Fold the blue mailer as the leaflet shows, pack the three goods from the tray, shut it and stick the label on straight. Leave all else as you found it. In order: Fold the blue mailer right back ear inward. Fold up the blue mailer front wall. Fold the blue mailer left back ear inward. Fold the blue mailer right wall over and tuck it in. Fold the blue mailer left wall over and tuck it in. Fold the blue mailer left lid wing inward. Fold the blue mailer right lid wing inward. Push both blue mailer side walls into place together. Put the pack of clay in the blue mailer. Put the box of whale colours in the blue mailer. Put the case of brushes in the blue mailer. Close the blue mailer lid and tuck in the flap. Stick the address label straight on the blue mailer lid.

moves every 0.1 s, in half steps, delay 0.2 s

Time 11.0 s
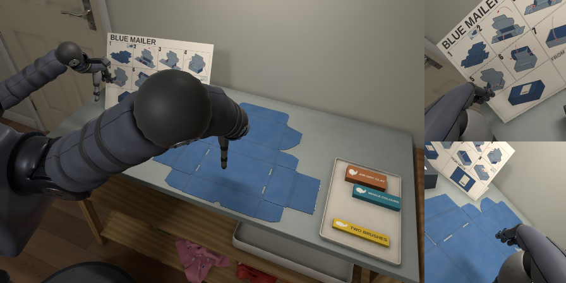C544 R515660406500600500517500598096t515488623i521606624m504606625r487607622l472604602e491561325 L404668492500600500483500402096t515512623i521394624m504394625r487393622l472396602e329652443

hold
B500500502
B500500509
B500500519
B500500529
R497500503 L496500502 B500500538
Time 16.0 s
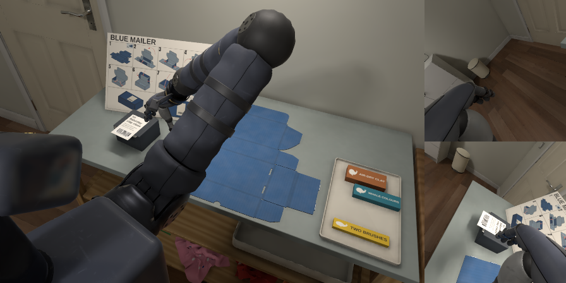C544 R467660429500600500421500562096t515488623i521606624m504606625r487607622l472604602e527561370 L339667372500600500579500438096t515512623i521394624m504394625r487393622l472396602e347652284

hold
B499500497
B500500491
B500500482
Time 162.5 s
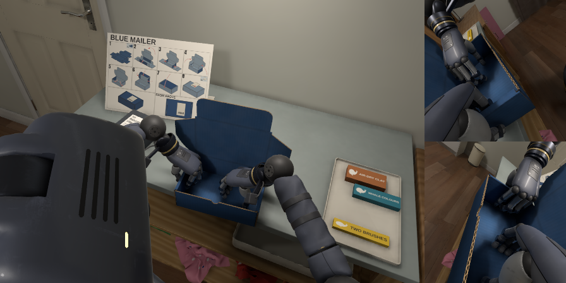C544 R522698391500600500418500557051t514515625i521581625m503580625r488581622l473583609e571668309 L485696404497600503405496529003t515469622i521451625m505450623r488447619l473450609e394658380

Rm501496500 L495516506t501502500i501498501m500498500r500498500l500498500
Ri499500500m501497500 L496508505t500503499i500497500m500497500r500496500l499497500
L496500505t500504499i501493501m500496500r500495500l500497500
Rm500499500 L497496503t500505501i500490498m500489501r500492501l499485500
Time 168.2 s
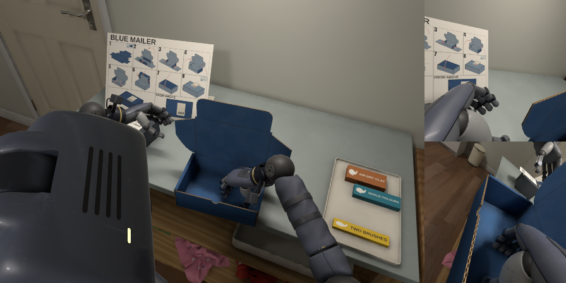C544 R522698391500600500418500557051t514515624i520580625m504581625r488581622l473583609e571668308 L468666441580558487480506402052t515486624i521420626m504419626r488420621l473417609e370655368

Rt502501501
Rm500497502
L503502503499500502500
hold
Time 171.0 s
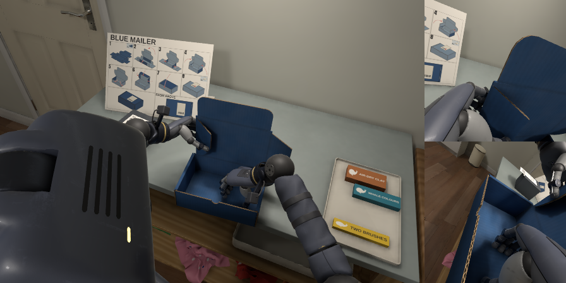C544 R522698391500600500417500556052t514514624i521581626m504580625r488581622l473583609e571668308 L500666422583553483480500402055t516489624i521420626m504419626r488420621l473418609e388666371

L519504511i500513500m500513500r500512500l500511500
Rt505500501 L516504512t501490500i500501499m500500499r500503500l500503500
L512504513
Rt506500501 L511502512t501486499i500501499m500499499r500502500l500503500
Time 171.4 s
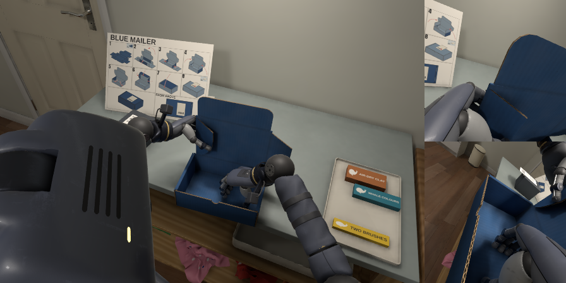C544 R522698391499600500417499556052t515513624i521580625m504580625r488581622l473583609e571668308 L503666424583553481478500402041t514491624i521435626m504435626r488435622l472432609e391666373

L508502509t501489499
Rm499500501 L503502503t501490499i500505500
L500502494t501490498i500505499m501504499r500504500l500504500
L497502492t501490498i500506499m501505499r500504500l500504500
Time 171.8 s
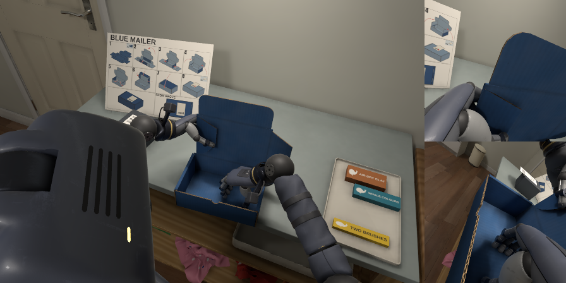C544 R522698391500600500417500556052t515514624i521581625m504580625r488581622l473583609e571668309 L505666425583553481478500402030t515479624i521436625m504434625r488437622l473435609e392666374

L498504493t501490498i500506499m500505500r500504500l500504500
Rt506499500 L500504497t501491498i500505499m500504500r500503500l500503500
Lt500491498i500504499m500504500r500503500l500503500
L503504503t500490498i500505499m500504499r500503500l500503500
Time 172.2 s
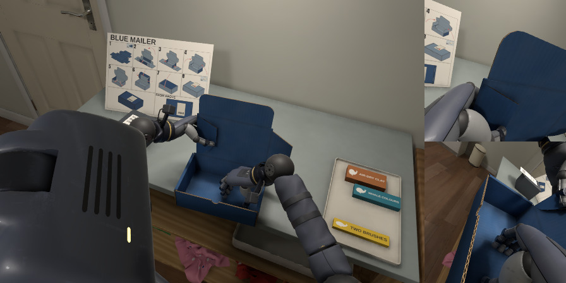C544 R522698391500600500417500556052t515514625i521581625m504580625r488581622l473583609e571668309 L504666423583553482478500402015t516470623i521442624m504439624r488441622l473439609e391667373

Lt500491498i499505499m500504499r500503500l500503500
Lt501489497i499507498m500504499r500503500l500503500
Lt501488497i499509498m500504500r500503500l500503500
Rt501500501 Lt501486496i500510497m500504499r500503500l500503500
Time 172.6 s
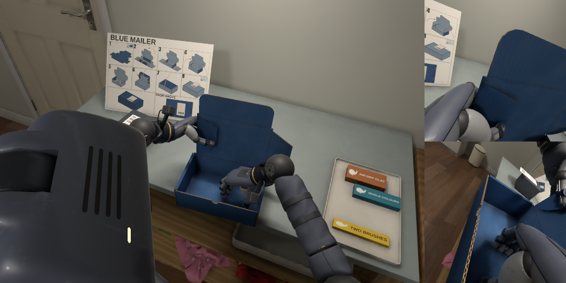C544 R522698391500600500417499556052t518513624i521580625m504580625r488581622l473583609e571668308 L504666423583553482478500402008t516466622i521444624m504444623r488445622l473443609e391667372

L503504503t501484495i500511497m500505499r500503499
Rt500500501 L503504503m500505499r500504498l500503500
Ri500498499 Lt501489497i499508498m500503500r500503499l500502499
Rt499500500 Lt500493498i499505498m500502500r500502499
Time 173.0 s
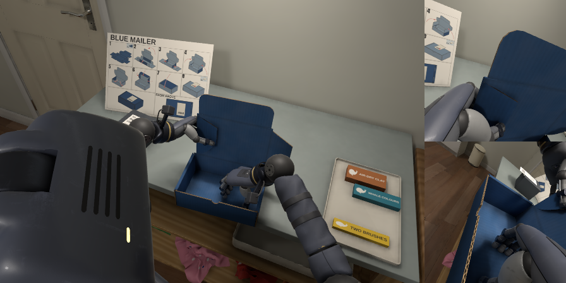C544 R522698391500600500418500557052t518513625i521580625m504580625r488581622l473583609e571668309 L504666423583553482478500402006t516467623i521446625m504446624r488446622l472446610e391667372

Lt500495499i500504499m500501500r500501500
Rt498500500i500501501 Lt500497500i500503499
Rt498500500i500502501m500500501 Lt500498500i500501500m501500500l501500500
Rt497500500 L503504500t500499500i499500500m500500499r500500499l500500501
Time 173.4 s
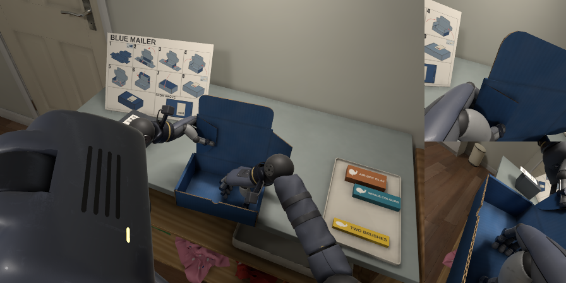C544 R522698391500600500418500557051t518513625i521579625m504580625r488581622l473583609e571668309 L504666423583553482478500402008t516469624i521446625m504446625r487447622l472447609e391667372

L498504499t500500499i500498500m500498500r500498500l500498500
L494504498t500502499i500497500m499497500r500497500l500498500
Rt496500499 L486504498500498500500t500503499i500496500m500496500r500496500l499495500
Ri500502500 L477504499500496500500t500507500i500489500m500489500r500492500l499492500
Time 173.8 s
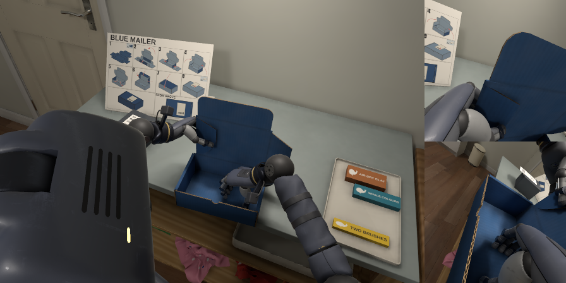C544 R522698391500600500418500557051t517514625i521579625m504581625r488581622l473583609e571668308 L503666421583553481478500402011t516470624i521445625m504444625r487445622l473444609e390667372

Rt495499500 L470502501499494502500t499516500i500481500m500485500r500480499l501480499
L466502502499494502500t499522500i500479500m500480500r501475499l503472497
Rt495500500 L462502507500492500500t499520499m500485500r501485499l502482499
Rt494500500m501499501 L458502511500490500500t500514499r500492500l500492500e462490486
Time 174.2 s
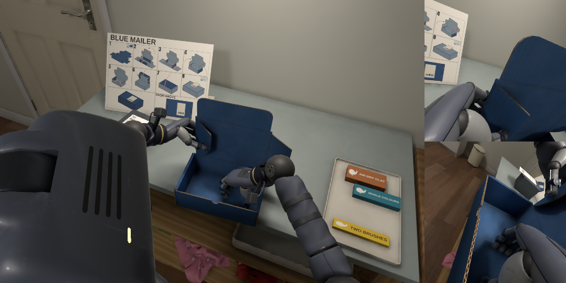C544 R522698391499600500418499557052t517513624i521580625m504581625r488581622l473583609e571668308 L497666421583553485482500402043t515486624i521427625m504429625r487426622l473425609e384667369

L456504514498490499500t500501500r500499500e459484486
Ri501502501m501499502 L450502518498492499500t500494501e458482485
Rt493500501i501503501 L443504514499494502500t500491501
L434502506t500492501m500500501
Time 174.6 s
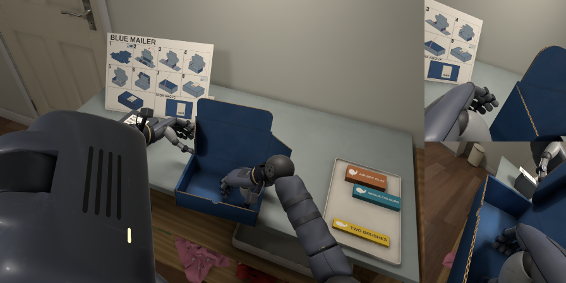C544 R522698391499600500418500557052t517513624i521580625m504581625r488581622l473583609e571668308 L486665423584553490489500401060t515495624i521420625m504420625r488419622l473417609e375664366

Rt494500500 L448502499
Ri500502500 L476502500500500500500
L497504503
Rt498500500 Lt500499500
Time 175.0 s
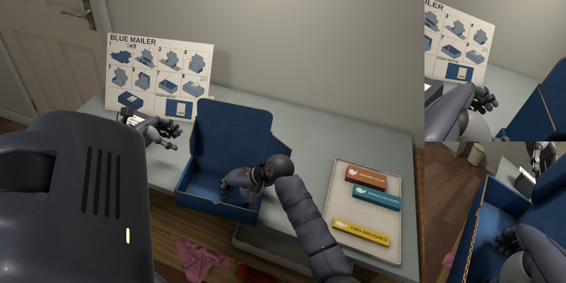C544 R522698391500600500418500557052t512513625i522580626m504580626r488581622l473583609e571668308 L475665423584553492490500400053t515488625i521420625m504420626r488419621l473417609e366659362

Rm500499501
Rt500501500
hold
Rt501501500i499502500 L502504504
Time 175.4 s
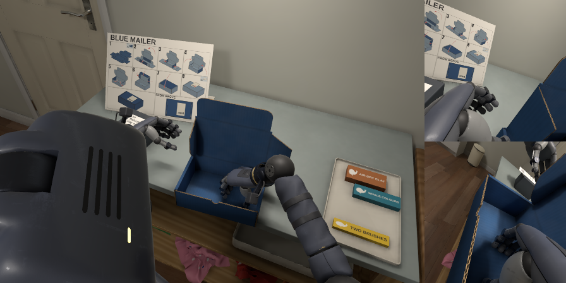C544 R522698391499600500418499557053t512513624i522581626m504581626r488581622l473583609e571668308 L475665423584553492490500400052t515487625i521420625m504420626r488419621l473417609e366658362

Rt502501500i499501499
hold
Rt503501500
Ri500499500 L503502505
R507522495m500499501 L503502497500502503500t500496500i500504500m500505500r500504500l499504500
R507490495t504501501 L503506466509516514500t500488500i500511500m500511500r500512500l499512500
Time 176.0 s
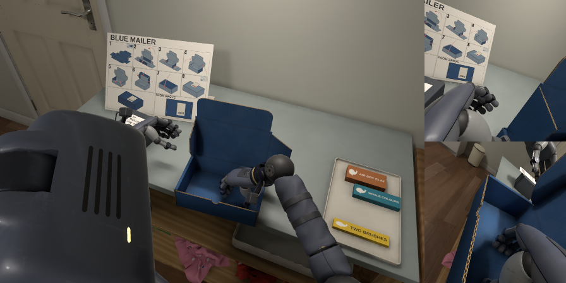C544 R522698391500600500418500557053t512513624i521582625m504580625r488581622l473583609e571668308 L475666423584553492490500400052t515487625i521420625m504420626r488419621l473417609e366658362

R507450495t504501501 L503508429519532527500t501489499i500506500m500503499r500507500l500507500
R508414491499502502500t501500500m500499500 L502506409524540534500t500499500i500501500m500503500r500502500l500502500
R510404479498504506500m500501499 L500504405525542535500t500499500i500501500m500501500r500503500l500503500
R521418460497506513500 L505508409524542534500t501484496i500510498m500507499
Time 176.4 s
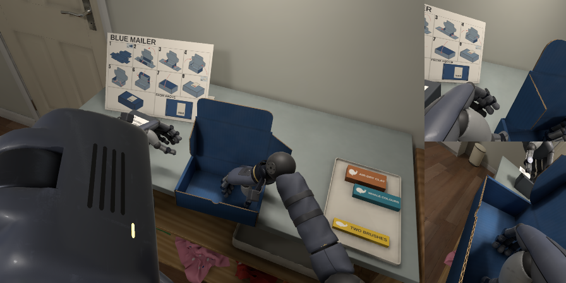C544 R523691391500600498418501557051t516514625i521580625m504580626r488581622l473583609e573665310 L476667413574565485475507404035t515477624i521428625m504427625r488427622l472426609e361652362

R537436448496510517500 L514510417524542534500t500498500i500503500m500503500r500503500l500503500
R559454450495522524500 L532510435524542534500t501492498i500504499m500504499r500502500l500501500
R574464464492532530500 L551512454524542534500t502482494i500509498m500507498
R585476478490540533500 L564514468522542535500t500504501i500500501m501500500
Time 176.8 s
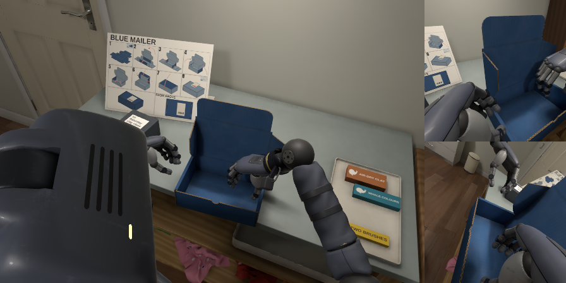C544 R529675382490599497422494562052t516513624i521580625m504581625r488581622l473583609e581662302 L476670394549585480444513418024t515471623i521432625m504431625r488430622l472428609e364650366

R587484491490544533500 L571514477522540535500m500498501
R588488497491544532500 L574514479524540534500
R585488500491544532500 L575514480525540532500
R578492507491544532500 L579514500520534528500
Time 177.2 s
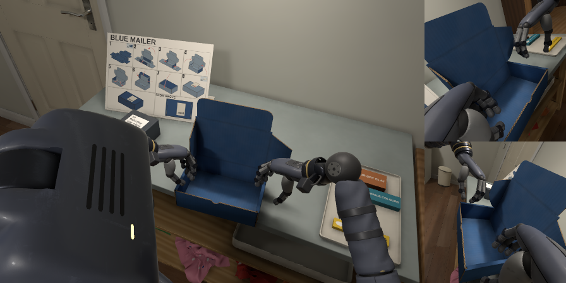C544 R546669378465594497447483583052t516513624i521580625m504581625r488581622l473583609e586663288 L489673388520597484419507441025t516472624i521433625m504432625r488431622l472428609e386654379

R574496519491544532500 L583518524517528523500
R569500528491544532500 L569538536511518515500
R563500534491546532500 L549558535505508507500
R554500542491546532500 L524576521502502501500
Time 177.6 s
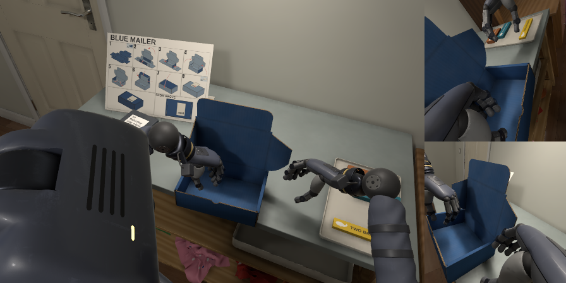C544 R562667380444583507482480596052t516513624i521580625m504581625r488581622l473583609e587663281 L505677390498600497407496463029t515475624i521432626m504431625r488431622l472428609e409653387

R546500551492544530500 L506582508e493528483
R534502564492544530500 L497574500
R523502578491544532500 L497558500
R512504584491546532500 L499542502501500498500
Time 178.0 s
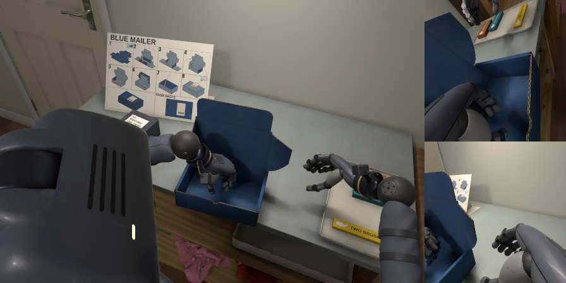C544 R573666391431568523519487597052t516513624i521580625m504581625r488581622l473583609e585665284 L510693394495600498406495465029t515475624i521432626m504431625r488431622l472428609e410658384

R507502583492542528500 L500530500
R504502554496526517500 Li501496500
R502504523498510506500 L493528499i501495501
Li501494501m500497501
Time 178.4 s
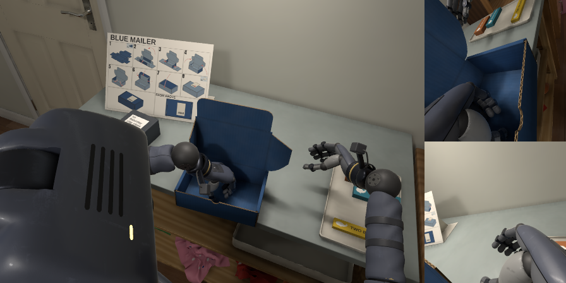C544 R576666408427554541549500587052t516513624i521580625m504581625r488581622l473583609e581666293 L511698394498600500406498465027t515475624i520435624m504433625r488431622l472428609e410660382

Li501494502
Li501493502
R499502504 Lt499500501m500497502
R480502511 Li501492503m500496502
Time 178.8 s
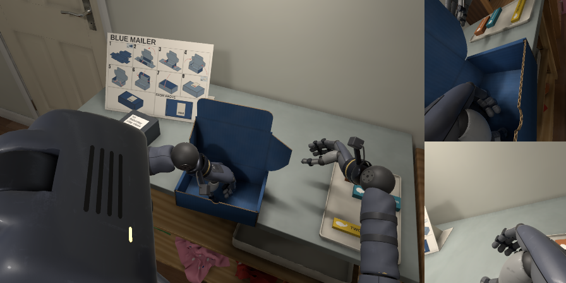C544 R576666409427554542551501586052t516513624i521580625m504581625r488581622l473583609e581666294 L511698394498600500406498465027t516475624i521434624m504432624r488431622l472428609e410660383

R445500527503498500500 Li501491503
R421500508
R417502465500498500500 Lt499501500i501490502
R428502446500498500500 Li500489502
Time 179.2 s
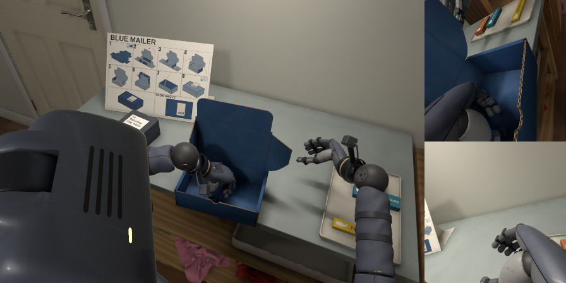C544 R568666412427553542550500587052t516513624i521580625m504581625r488581622l473583609e578669295 L511698394498600500406498465027t516474625i521434625m504432625r488431622l472428609e409660383

R444500464500496500500 Lt498502500m499496502
R448498492 Li500488502
R444500507499494502500t501497500
R443502517499492502500t503496501 Li501487502
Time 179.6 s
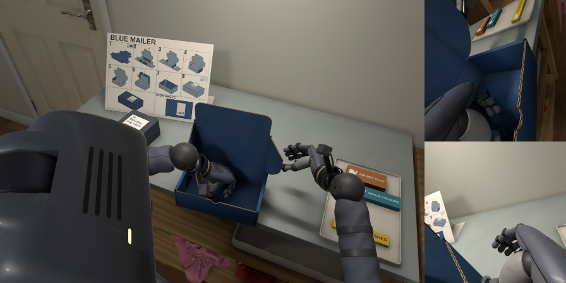C544 R554666403427554542549499587050t513516624i521580625m504581625r488581622l473583609e577673288 L511698394498600500406498465027t515474625i521434625m504432625r488431622l472428609e409660382

R448502526499490502500 Lt498502500i501486502
R454504537499490502500t504496501
R463504542500490500500 Lt498503500i501485502m500495502
R476504537
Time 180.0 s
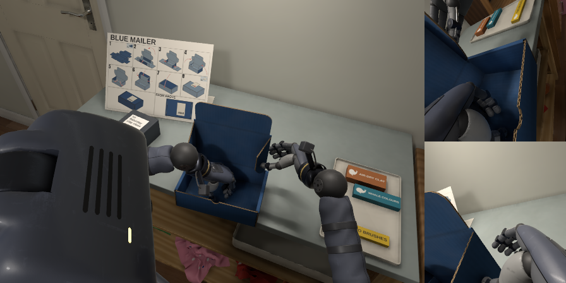C544 R542665406424553537544500590053t514513625i521580625m504581625r488581622l473583609e574674294 L511698394498600500406498465027t515475624i521434625m504432625r488431622l472428609e409660382

R490504521500498500500 Li502484502
Lt500502500
Rt502501500 Lt500501500i502484502
Rt502502500 Li501484502
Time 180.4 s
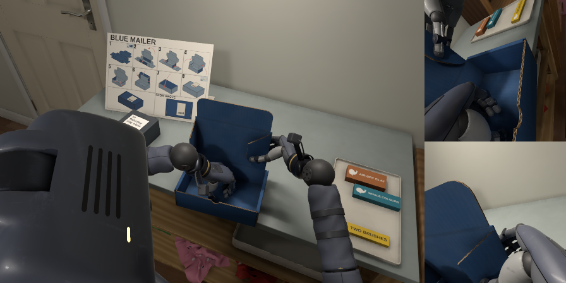C544 R537665411423553534540500592054t515511625i521580625m504581625r488581622l473583609e572673299 L510698394498600500406498465029t514476624i521433625m504431625r488431622l472428609e409660382

Lt501499500
R499502510t500500499i500492500m500492500r500491500l500492500
R496504517499498502500i500488500m500488500r500488500l500488500 Lt501498500i501485502
R493504520499496502500t499499500i500488500m500488500r500488500l500488500 Lt501498500
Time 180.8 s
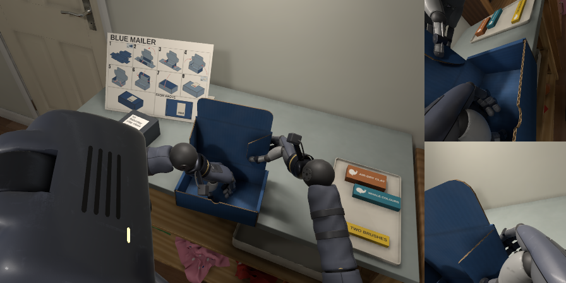C544 R537665411423553534540499592051t515511624i521577625m504577625r488577622l473578609e572673299 L510698394499600500406499465031t514477624i521432625m504431625r488431622l472428609e409660382

R496504520i500489500m500488500r500488499l500488500
R498504517t500504500i500501500m500501500r500496500l500497500 Lt501499500i501484502
R500504518t501509500i500502500m500503500 Lt501499500
R501504517t501510500i500503500 Lm499497502
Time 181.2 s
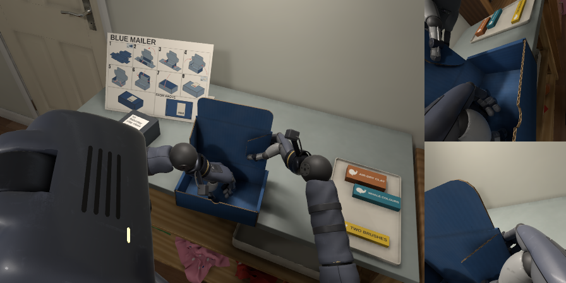C544 R536665414422553532538500592041t514510624i521566625m504565625r488565622l472566609e571672302 L510698394499600500406499465030t515475624i521431625m504431625r488431622l472428609e409660382

R502504513t501511499i500497499m500498499r500499500l500498500
R502506504t501511499i500495499m500496499r500497500l500496500
R500504494t501511499i500494499m500495499r500496500l500496500 Li501484503
R499504492t501510499i500495500m500496500l500497500
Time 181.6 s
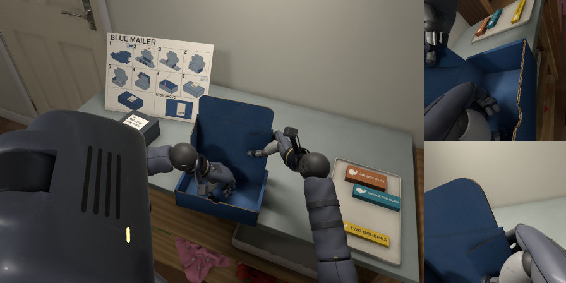C544 R535665415422553532538500592033t514519624i521566624m504568625r488565622l472567609e570672303 L510698394499600500406499465029t515475624i521431625m504431625r488431622l472428609e409660382

R501504496t501510499i500495500m500495500r500497500l500497500 Lm500497502
R501504498t501509498i500495499m500495499r500496500l500496500
Rt501509498i500495499m500495499r500496500l500496500 Lt500501500i501484501m500498501
R503504503t501508498i500495499m500496499r500496500l500496500
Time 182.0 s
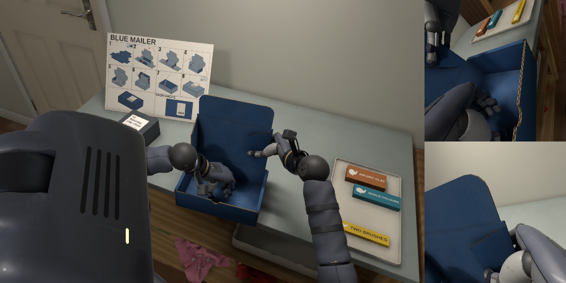C544 R534665413422553533538500592018t515528623i521560624m504562624r488561622l472562609e570673302 L510697394499600500406499465029t515475624i521432626m504430626r488431622l472428609e409660382

Rm500497500r500497500l500497500 Li501483501
Rt501506499i500497500m500498500r500497500l500497500 Lm500498501
Ri500497499m500498500r500497500 Li501483501
Rt500506499i500496499m500497500l500497500 Lm500499501
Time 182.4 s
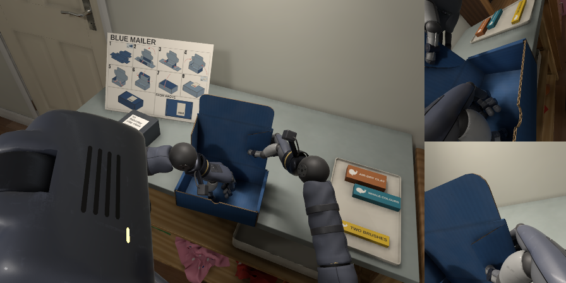C544 R534666413422553533539500592009t515532622i521556624m504558624r488556622l472558609e570673301 L510697394499600500406499465030t515476624i521432626m504430626r488431622l472428609e409660382

Ri500496499r500497500
Rt500506499i500495500m500497501l500498500 Lm500499501
Rt500507498m500498500r500497499l501498500 Li500483501
Rt501507499m500498500l501498500
Rt500505499l500497500 Lm500499501
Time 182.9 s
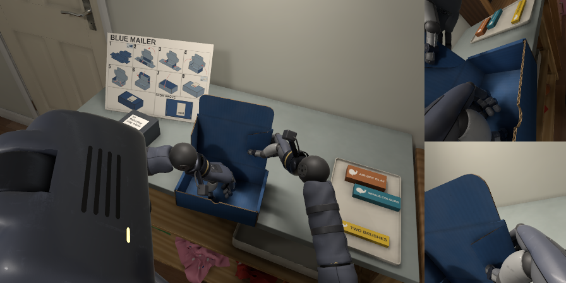C544 R534665413422553533539500592007t515533623i521555624m504555624r488554623l472555609e570673301 L510698394499600500406499465030t515476624i521432625m504430626r488431622l472428609e409660382

Rt500503500i500498500
Rt500501500i500499500l500499500
Rt500501500m500500501r500499500
R503506503m500501500r500499500 Li500488502
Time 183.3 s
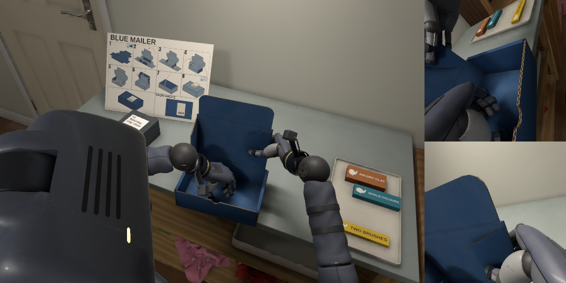C544 R535665413422553533538500592008t515531624i521554625m504554624r488553622l472553610e570673301 L511698394499600500406499465032t515476624i521428625m504431625r488431622l472428609e409660382

R503504500t500500499i500501500r500501500l500501500 Li500489502
R505504494t500499500i500503500m500502500r500503500l499502500 Li500490502
R511504491t500497500i500504500m500504500r500504500l498504500 Li500491501m501499500
R518504489500502500500t500497500i500505500m500505500r500505500l500503500
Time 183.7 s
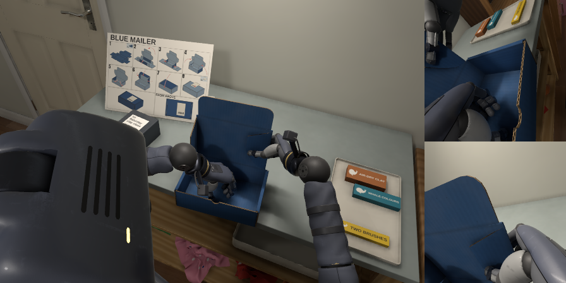C544 R535665412422553533538500592010t515530624i521555625m504555624r488554622l472555610e571673300 L510697394499600500406499465032t515476624i521427626m504431626r488431622l472428609e409660382

R523504486500504500500t499488500i500515500m500515500r499523500l501520499 Li500492501
R529502482500506500500t500480500i500522501m500521501r500528499l502528498 Li500493501
R534502482500508500500t500479499m500519501r501519499l502525498 Li500493501
R541502483500510500500t500483498i500511500r501507499l501512499 Li500494501m499500500
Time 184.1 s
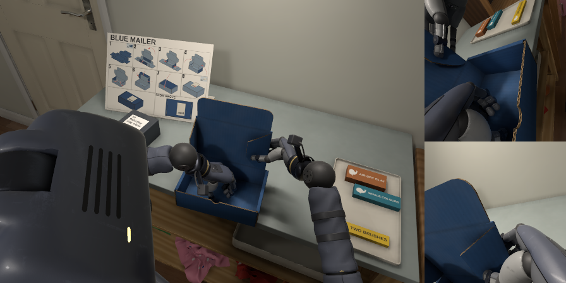C544 R539665408423553535541499591036t515518624i521569625m504569625r487575623l472573610e573674296 L511698394499600500406499465032t515476624i521428626m505431625r488431622l472428609e409660382

R543504484499510502500t500495500l500501500 Li500495501
R550502485499508502500t500504501r500499500
R554502483499506502500t500508501 Li500496502
R559504472498504499500t500509500l500499500e527486460
